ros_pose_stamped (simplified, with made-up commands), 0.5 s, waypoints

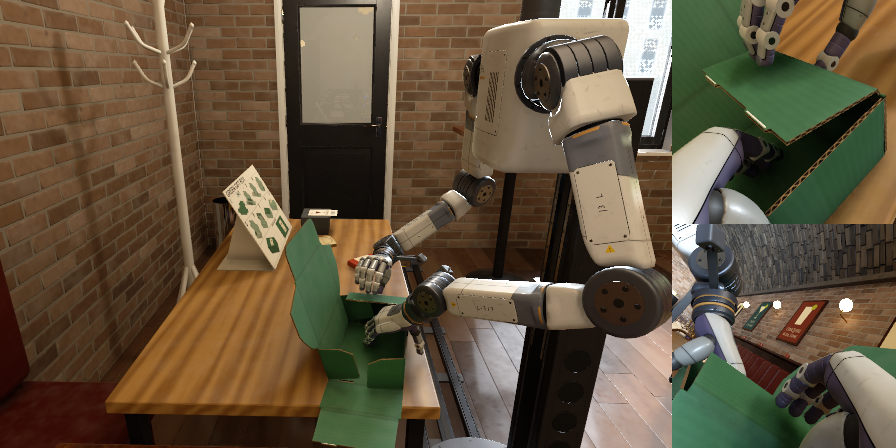R 343 -38 889, 25 76 -59, 16 57 80, 50, tips 15 14 124, 21 79 126, 4 79 126, -12 80 122, -28 82 109. L 295 64 821, -14 -23 -96, -86 51 0, 96, tips 16 8 123, 21 -106 124, 3 -106 125, -12 -106 122, -29 -104 102. Base. Camera 416 941 1413, 2 -94 -33, -100 -2 0
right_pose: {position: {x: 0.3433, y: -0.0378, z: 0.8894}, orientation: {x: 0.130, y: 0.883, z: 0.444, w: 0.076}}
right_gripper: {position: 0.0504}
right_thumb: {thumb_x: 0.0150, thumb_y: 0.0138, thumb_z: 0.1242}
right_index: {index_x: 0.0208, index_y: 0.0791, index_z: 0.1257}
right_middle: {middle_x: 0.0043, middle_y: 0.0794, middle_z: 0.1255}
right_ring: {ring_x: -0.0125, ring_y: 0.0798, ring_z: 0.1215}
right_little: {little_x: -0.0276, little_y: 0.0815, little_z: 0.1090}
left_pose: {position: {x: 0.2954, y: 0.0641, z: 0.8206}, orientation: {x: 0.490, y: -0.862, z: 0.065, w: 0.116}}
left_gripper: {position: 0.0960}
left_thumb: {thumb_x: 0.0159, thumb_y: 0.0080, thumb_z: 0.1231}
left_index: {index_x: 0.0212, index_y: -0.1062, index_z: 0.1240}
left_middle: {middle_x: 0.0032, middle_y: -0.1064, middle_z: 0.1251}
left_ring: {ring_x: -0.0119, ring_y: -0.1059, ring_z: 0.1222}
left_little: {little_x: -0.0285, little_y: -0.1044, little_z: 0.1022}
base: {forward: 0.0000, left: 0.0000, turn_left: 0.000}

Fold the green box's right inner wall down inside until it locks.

right_pose: {position: {x: 0.3471, y: -0.0306, z: 0.8899}, orientation: {x: 0.131, y: 0.880, z: 0.451, w: 0.074}}
right_gripper: {position: 0.0354}
right_thumb: {thumb_x: 0.0170, thumb_y: 0.0293, thumb_z: 0.1227}
right_index: {index_x: 0.0207, index_y: 0.0793, index_z: 0.1257}
right_ring: {ring_x: -0.0125, ring_y: 0.0803, ring_z: 0.1216}
right_little: {little_x: -0.0276, little_y: 0.0817, little_z: 0.1090}
left_pose: {position: {x: 0.2832, y: 0.0711, z: 0.7948}, orientation: {x: 0.491, y: -0.857, z: 0.014, w: 0.155}}
left_gripper: {position: 0.0892}
left_thumb: {thumb_x: 0.0149, thumb_y: 0.0115, thumb_z: 0.1231}
left_index: {index_x: 0.0212, index_y: -0.1057, index_z: 0.1242}
left_middle: {middle_x: 0.0011, middle_y: -0.0873, middle_z: 0.1301}
left_ring: {ring_x: -0.0136, ring_y: -0.1060, ring_z: 0.1214}
left_little: {little_x: -0.0284, little_y: -0.1046, little_z: 0.1024}
base: {forward: 0.0000, left: -0.0001, turn_left: 0.000}
